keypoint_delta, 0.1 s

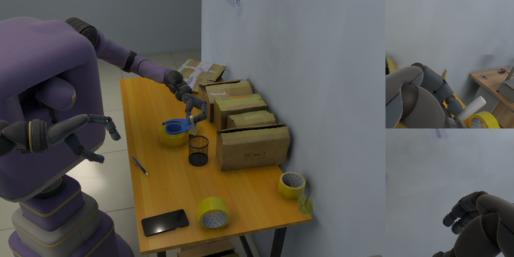R -184 451 584, 78 62 -10, 53 -56 64, 39, tips 17 13 106, 26 68 106, 7 68 106. L 8 688 1030, -7 53 -85, -100 1 9, 2, tips 15 -16 107, 26 -34 97, 7 -34 97. Camera 940, 0 57 82, 100 1 0

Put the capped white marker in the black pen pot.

R500500500502497503498502497t500500500i500500500m500501500 L504521536520476484511475487t499476495i500503497m500510493
